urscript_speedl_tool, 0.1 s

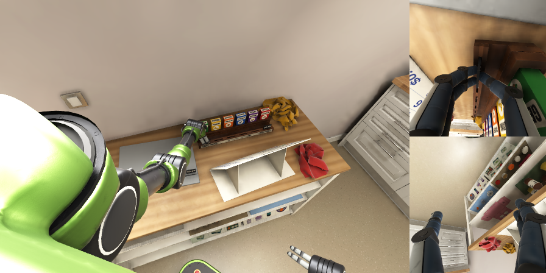R 382 853 80, 3 93 36, -84 -18 52, 126, tips 0 -75 146, 12 74 147, -12 74 147. L 8 922 689, 33 94 7, -24 1 97, 0, tips 0 9 145, 12 -7 146, -12 -7 146. Base. Head 32 52. Camera 975, 0 79 61, 100 0 0

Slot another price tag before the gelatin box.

speedl(in_tool([0.000, 0.003, 0.000, 0.00, 0.00, 0.00]), a=5) # right
rq_move(0) # right
set_thumb([0.000, 0.000, 0.000]) # right
set_index([0.000, 0.000, 0.000]) # right
set_middle([0.000, 0.000, 0.000]) # right
speedl(in_tool([0.000, 0.000, 0.000, 0.00, 0.00, 0.00]), a=5) # left
rq_move(255) # left
set_thumb([0.000, 0.000, 0.000]) # left
set_index([0.000, 0.000, 0.000]) # left
set_middle([0.000, 0.000, 0.000]) # left
set_base([0.000, 0.000, 0.00])
set_head([0.00, 0.00])
